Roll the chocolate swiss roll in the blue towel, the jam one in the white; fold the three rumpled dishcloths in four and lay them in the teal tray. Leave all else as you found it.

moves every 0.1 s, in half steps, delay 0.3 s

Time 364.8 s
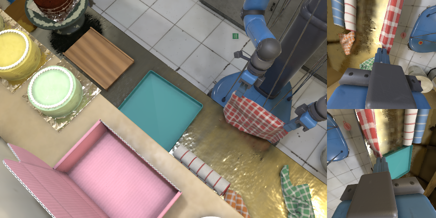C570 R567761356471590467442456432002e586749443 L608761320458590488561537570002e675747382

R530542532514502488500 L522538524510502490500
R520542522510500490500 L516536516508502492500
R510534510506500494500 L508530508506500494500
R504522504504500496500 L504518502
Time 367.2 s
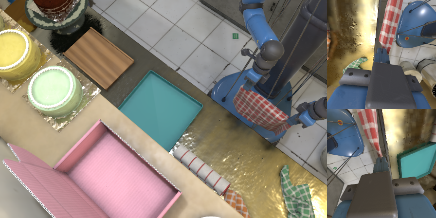C570 R577774367481596481434473430002e585748452 L617774329469595502568521571002e679744389

hold
hold
hold
hold
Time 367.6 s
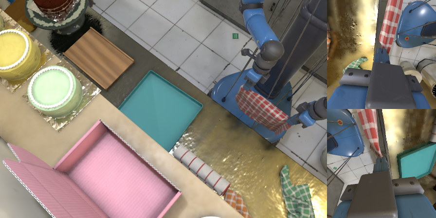C570 R577774367481596481434473430002e585748452 L617774329469595502568521571002e679744389

hold
hold
hold
hold
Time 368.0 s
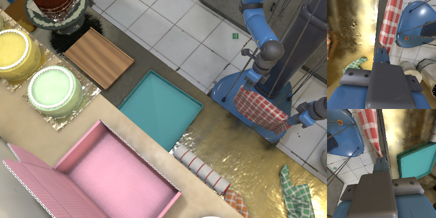C570 R577774367481596481434473430002e585748452 L617774329469595502568521571002e679744389

hold
hold
hold
hold
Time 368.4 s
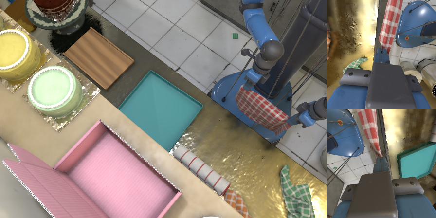C570 R577774367481596481434473430002e585748452 L617774329469595502568521571002e679744389

hold
R500512500502500498500 L500512500502500498500
R500526502504500496500 L502526500506500496500
R498540502508500492500 L502538500508500492500
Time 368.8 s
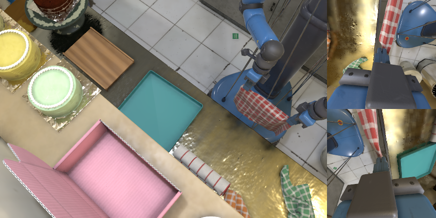C570 R577774367481596481434473430002e585748452 L617774329469595502568521571002e679744389

R498548500510500490500 L500546498508500490500
R496550498510502490500 L498550496510500490500
R496548498510500492500 L498548494510500490500
R494546496510500492500 L496546494508500492500
